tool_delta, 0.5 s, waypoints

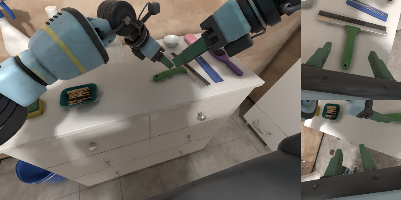R 74 178 258, -62 77 18, 61 31 73, 36. L 43 286 418, 58 74 33, 49 1 -87, 80. Camera 1232, 0 78 63, 100 0 0

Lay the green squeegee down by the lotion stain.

R500500500 L515499455501499499500
